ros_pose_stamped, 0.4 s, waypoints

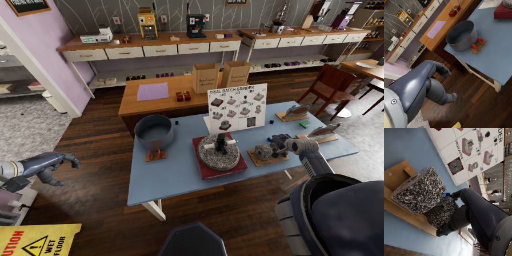R 419 -605 61, 0 -43 -90, 100 -1 0, 86, tips 14 -5 125, 23 99 127, 6 93 125, -10 40 60, -21 40 55. L 398 381 238, 0 0 -100, -94 34 0, 49, tips 15 -15 125, 24 -79 125, 6 -79 125, -10 -40 66, -21 -39 60. Base. Camera 110 -17 691, 67 -15 -73, -21 -98 0
right_pose: {position: {x: 0.4190, y: -0.6053, z: 0.0612}, orientation: {x: 0.692, y: 0.688, z: -0.154, w: 0.156}}
right_gripper: {position: 0.0860}
right_thumb: {thumb_x: 0.0140, thumb_y: -0.0051, thumb_z: 0.1250}
right_index: {index_x: 0.0230, index_y: 0.0985, index_z: 0.1265}
right_middle: {middle_x: 0.0062, middle_y: 0.0934, middle_z: 0.1252}
right_ring: {ring_x: -0.0098, ring_y: 0.0402, ring_z: 0.0601}
right_little: {little_x: -0.0210, little_y: 0.0400, little_z: 0.0547}
left_pose: {position: {x: 0.3975, y: 0.3806, z: 0.2375}, orientation: {x: 0.572, y: -0.820, z: 0.000, w: 0.002}}
left_gripper: {position: 0.0493}
left_thumb: {thumb_x: 0.0150, thumb_y: -0.0146, thumb_z: 0.1245}
left_index: {index_x: 0.0241, index_y: -0.0785, index_z: 0.1252}
left_middle: {middle_x: 0.0064, middle_y: -0.0791, middle_z: 0.1255}
left_ring: {ring_x: -0.0095, ring_y: -0.0402, ring_z: 0.0657}
left_little: {little_x: -0.0214, little_y: -0.0388, little_z: 0.0595}
base: {forward: 0.0000, left: 0.0000, turn_left: 0.000}

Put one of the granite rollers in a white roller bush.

right_pose: {position: {x: 0.4178, y: -0.6057, z: 0.0679}, orientation: {x: 0.692, y: 0.688, z: -0.156, w: 0.154}}
right_gripper: {position: 0.0710}
right_thumb: {thumb_x: 0.0153, thumb_y: 0.0309, thumb_z: 0.1265}
right_index: {index_x: 0.0222, index_y: 0.0826, index_z: 0.1289}
right_middle: {middle_x: 0.0062, middle_y: 0.0763, middle_z: 0.1232}
right_ring: {ring_x: -0.0098, ring_y: 0.0408, ring_z: 0.0573}
right_little: {little_x: -0.0211, little_y: 0.0409, little_z: 0.0524}
left_pose: {position: {x: 0.3975, y: 0.3802, z: 0.2377}, orientation: {x: 0.572, y: -0.820, z: 0.000, w: 0.002}}
left_gripper: {position: 0.0496}
left_thumb: {thumb_x: 0.0151, thumb_y: -0.0143, thumb_z: 0.1245}
left_index: {index_x: 0.0241, index_y: -0.0787, index_z: 0.1253}
left_middle: {middle_x: 0.0063, middle_y: -0.0793, middle_z: 0.1255}
left_ring: {ring_x: -0.0095, ring_y: -0.0402, ring_z: 0.0653}
left_little: {little_x: -0.0213, little_y: -0.0388, little_z: 0.0600}
base: {forward: 0.0000, left: -0.0002, turn_left: 0.000}
